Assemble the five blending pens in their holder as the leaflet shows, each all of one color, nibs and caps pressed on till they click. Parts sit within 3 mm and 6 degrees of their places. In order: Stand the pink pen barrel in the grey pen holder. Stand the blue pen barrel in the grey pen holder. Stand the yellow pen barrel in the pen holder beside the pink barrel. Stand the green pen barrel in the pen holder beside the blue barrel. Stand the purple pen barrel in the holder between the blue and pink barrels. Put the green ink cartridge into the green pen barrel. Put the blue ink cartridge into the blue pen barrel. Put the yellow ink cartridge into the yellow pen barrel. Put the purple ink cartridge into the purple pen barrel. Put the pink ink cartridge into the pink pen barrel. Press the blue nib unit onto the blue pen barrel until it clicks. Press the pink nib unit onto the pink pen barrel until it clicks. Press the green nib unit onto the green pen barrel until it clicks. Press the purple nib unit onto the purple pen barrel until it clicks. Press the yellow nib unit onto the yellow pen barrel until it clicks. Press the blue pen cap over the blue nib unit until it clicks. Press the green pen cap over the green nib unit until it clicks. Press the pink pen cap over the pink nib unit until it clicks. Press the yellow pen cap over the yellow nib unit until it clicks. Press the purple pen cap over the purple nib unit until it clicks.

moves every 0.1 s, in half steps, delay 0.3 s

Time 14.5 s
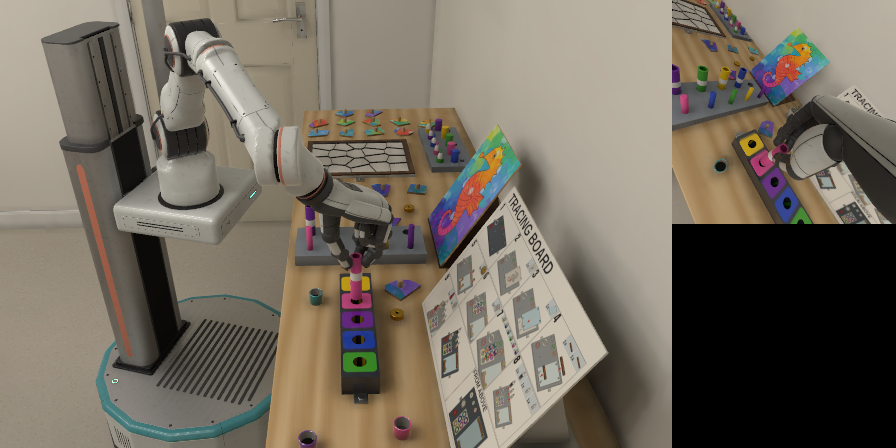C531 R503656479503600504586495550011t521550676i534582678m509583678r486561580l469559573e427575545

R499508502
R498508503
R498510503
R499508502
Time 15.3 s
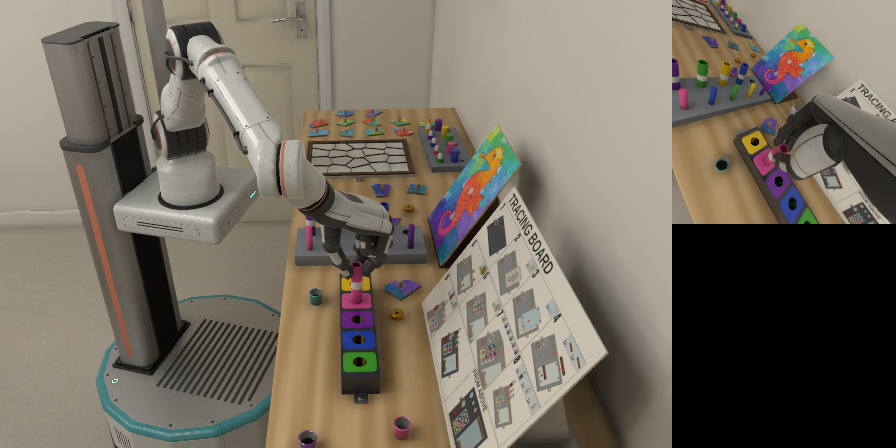C531 R503661479503600505586495550011t521550676i534582678m509583678r486561580l469559573e428576544

R498508503
R498510503
R499510502
R499506502
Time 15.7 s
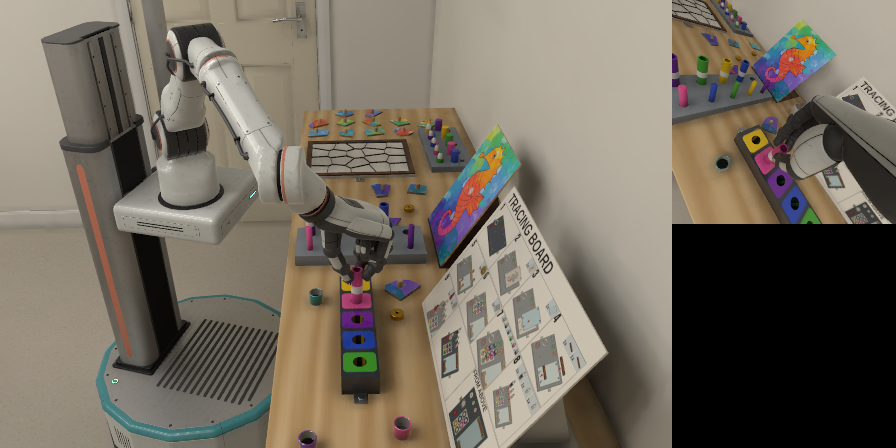C531 R503664479503600505586495550011t521550676i534582678m509583678r486561580l469559573e428577543

hold
hold
Rt501517495i498491497m500491496
Rt500505499i499497499m500497499
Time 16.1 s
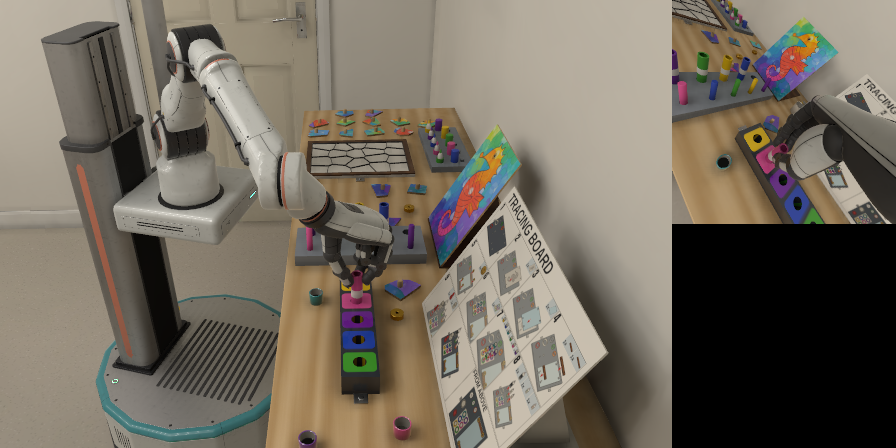C531 R503666479503600505586495550011t521550676i534582678m509583678r486561580l469559573e429577543

Rt500499500i500501500m500501500
Rt500499500i500502500
Rt500499500i500502500m500502500
Rt500499500i500502500m500502500
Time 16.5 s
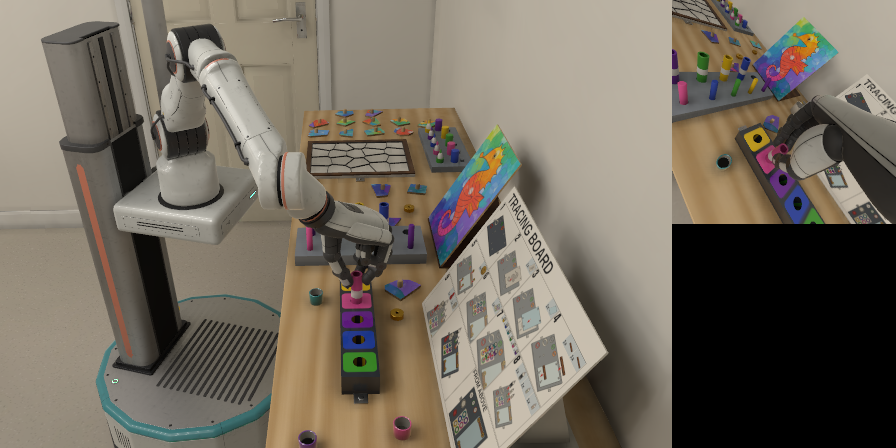C531 R503666479503600505586495550013t521549676i534582678m509584678r486561580l469559573e429577543

Rt500494500i500507500m500507500r500499502l500499502
Rt501492500i500507500r500497505l501497504
Rt501495500i500505500r500495506l501497508
Rm500501500r500498508l500499505
Rl500499503
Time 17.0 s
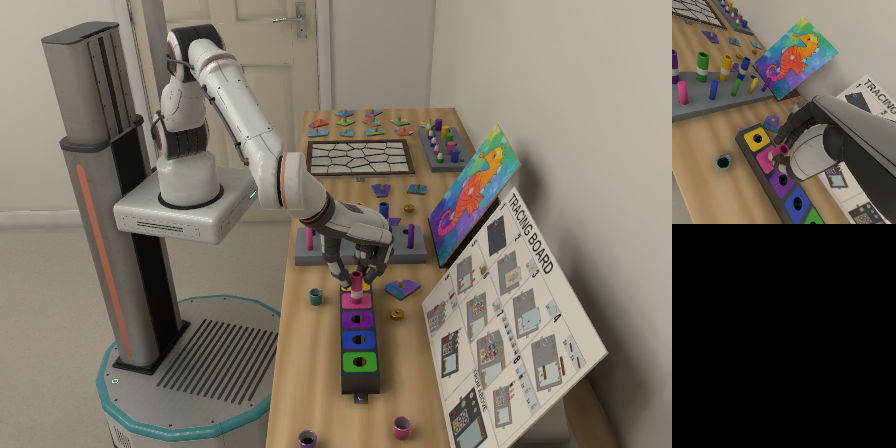C531 R503666479503600505586495550023t521544677i534588678m509589678r486560581l469559574e429577543

R499492502r500501505l501500502
R499486502r500500503l501500502
R498474503r500500503l501500502
R499464506r500500502l500500503
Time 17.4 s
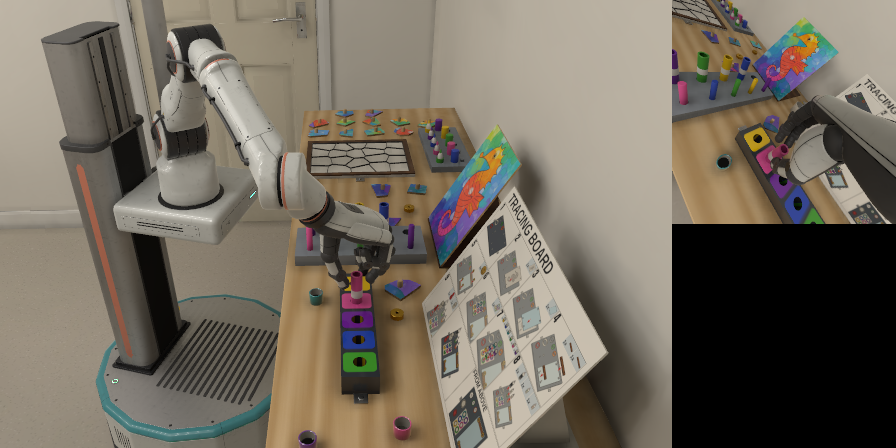C531 R503666479503600505586495550029t521541676i534591678m509592678r486557590l469556580e429577543

R503450518r500500502
R507446538l500500502
R514456568
R519472590
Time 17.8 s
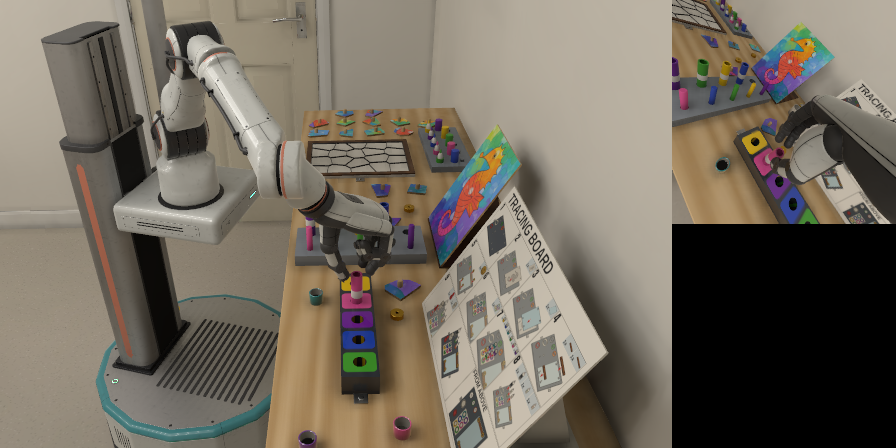C531 R503660480503600505586495550029t521541676i534591678m509592678r486557593l469556583e428576544

R524484602
R524490602
R524494602498500499500
R524496602
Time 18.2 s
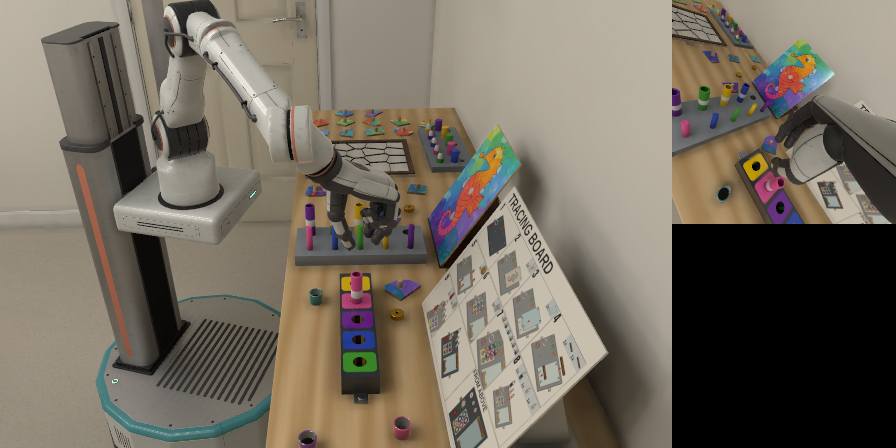C531 R507652495503600504586496550029t521541676i534591678m509592678r486557594l469556584e426568554

R523498604
R522500601501498498500
R524504602
R522510596501500498500
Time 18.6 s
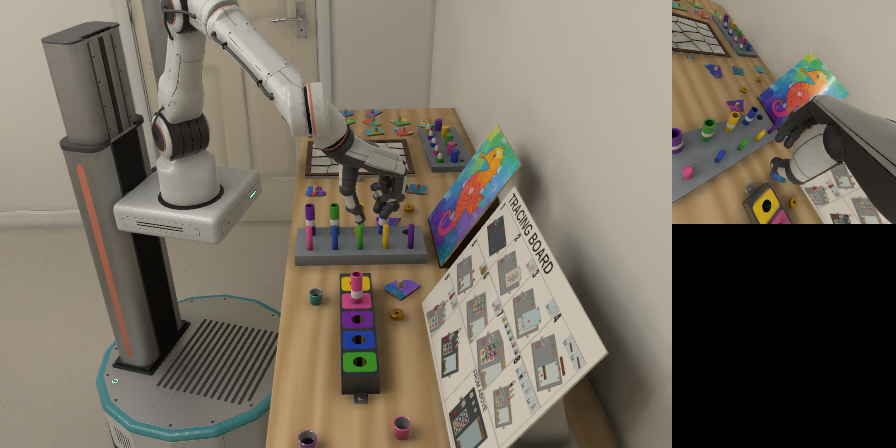C531 R513652517503600503587496550029t522541676i534591678m509592678r486557594l469556584e423560568

R520516585
R514520568
R510520541
R504516517
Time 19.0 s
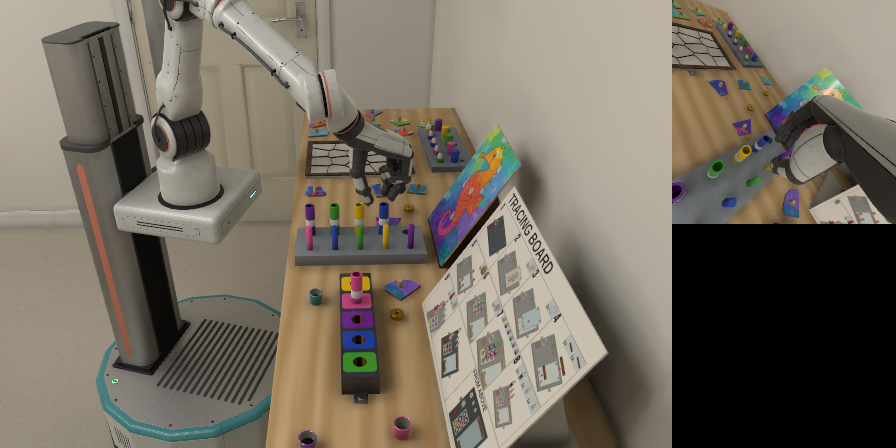C531 R518654538503600503586496550029t522541676i534591678m509592678r486557594l469556584e419556579

R501510506501500498500
R499506502
hold
hold
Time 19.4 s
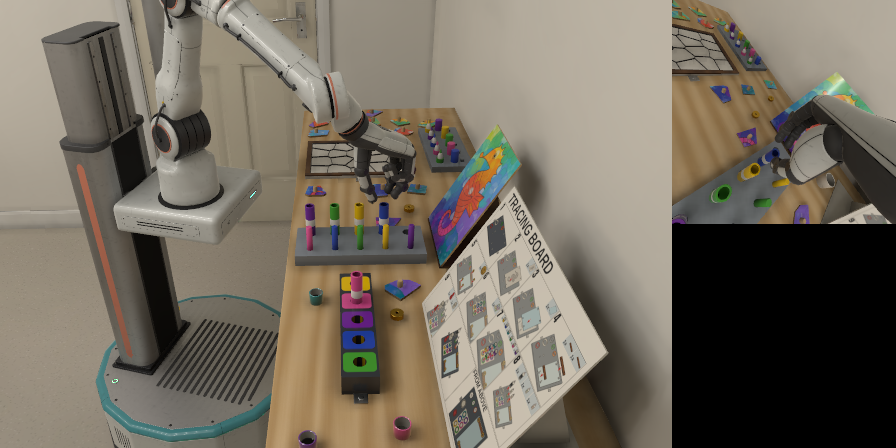C531 R520658546503600503586496550029t522541676i534591678m509592678r486557594l469556584e418555583

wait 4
R498500499
hold
R498498499
hold
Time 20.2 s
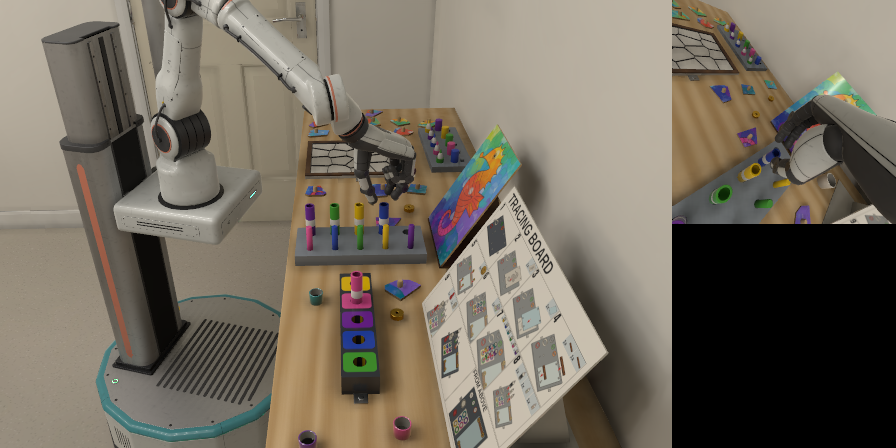C531 R520658546503600503586496550029t522541676i534591678m509592678r486557594l469556584e418555582

hold
R498506499
R498520499
R498530499
R498530499
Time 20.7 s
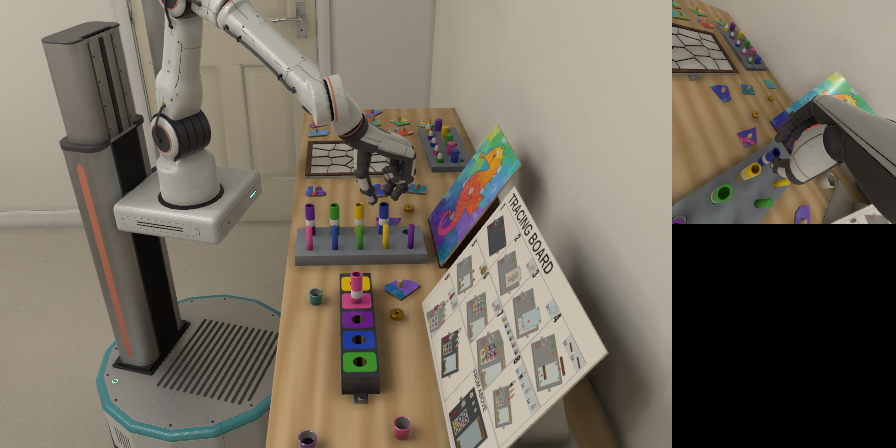C531 R520658546503600503586496550029t522541676i534591678m509592678r486557594l469556584e419555582

R498524499
R500514500
R499506502
R497502501
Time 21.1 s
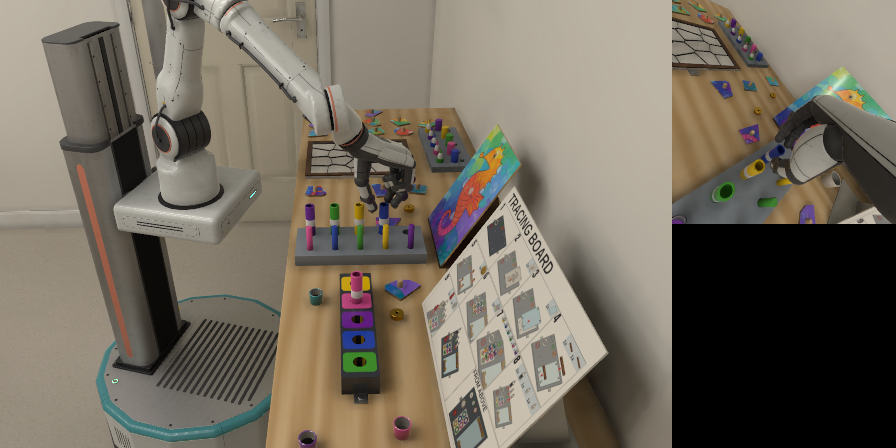C531 R520663545503600503586496550029t522541676i534591678m509592678r486557594l469556584e420556581

R497500501
hold
hold
Rt500503500i500496500m500496500
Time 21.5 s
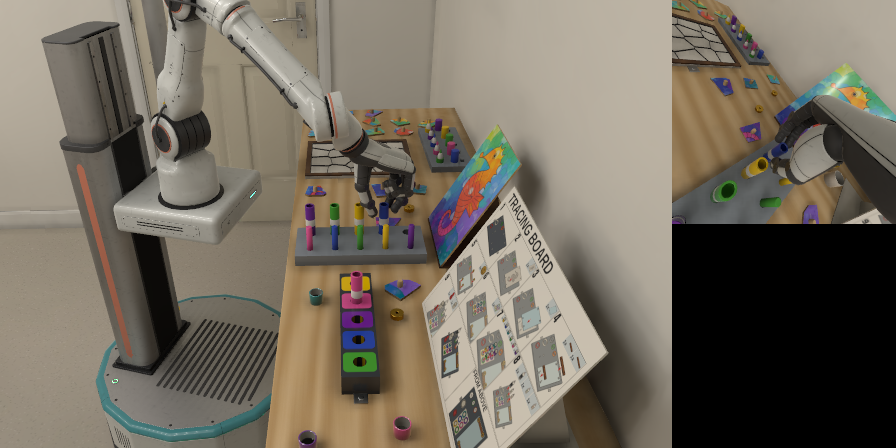C531 R520666545503600503586496550029t522541676i534591678m509592678r486557594l469556584e421556580

Rt500505500i500495500m500495500
R499498502i500494500m500495500
Rt500504500i500494500m500494500
Rt500504500i500494500m500495500
Rt500504500i500494500m500494500
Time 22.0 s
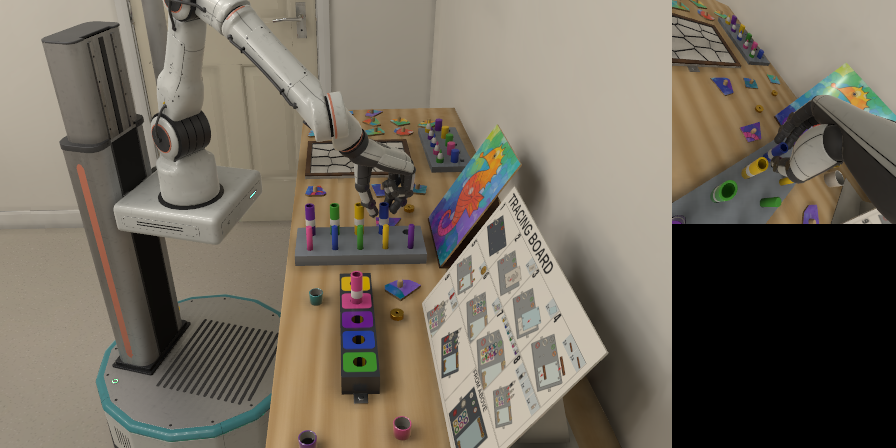C531 R520667545503600503586496550022t522545677i534587678m509588678r486557594l469556584e421556580

Rt499500500i500499500m500499500
Rt501510497i499495498m500495497r500500498l501500498
Rt502521493i498491496m500491495r500500496l501501496
Rt503528490i497487495m499487494r500500496
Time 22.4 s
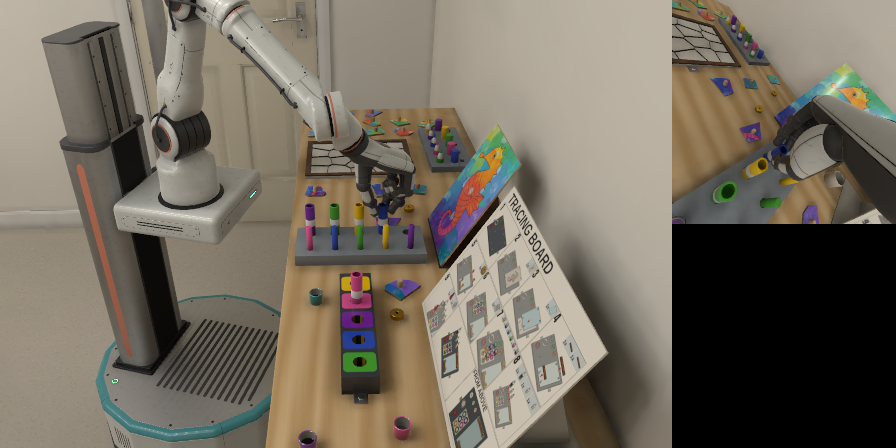C531 R520666545503600503586496550014t522547677i534582679m509583679r486557594l469556584e421556580

R497496501r500500496l501501496
R497482501i497487495m499487494r500500496l501501497
R498464499r500500496l501501497
R498436496r500501496l500501497
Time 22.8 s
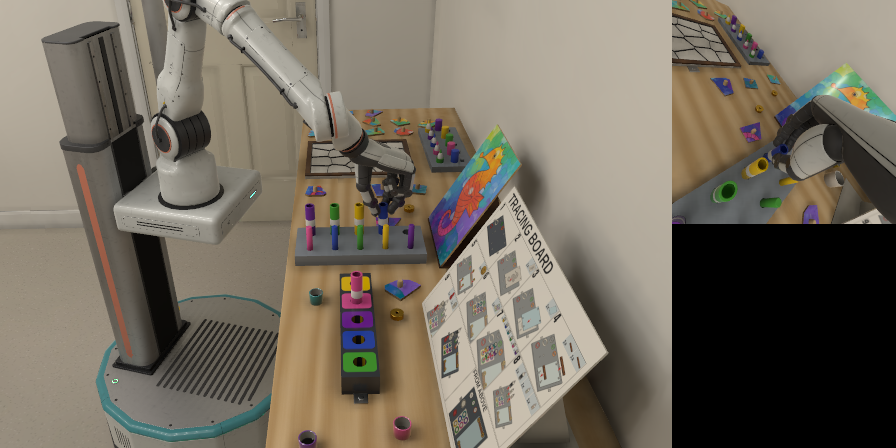C531 R520666545503600503586496550011t522549676i534581678m509582678r486557590l470557581e421556580

R496414488500502500500r499501496l500500497
R492406467500506500500r499501496l500501497
R488414443500510500500
R484434419500512500500r500501497l500501497
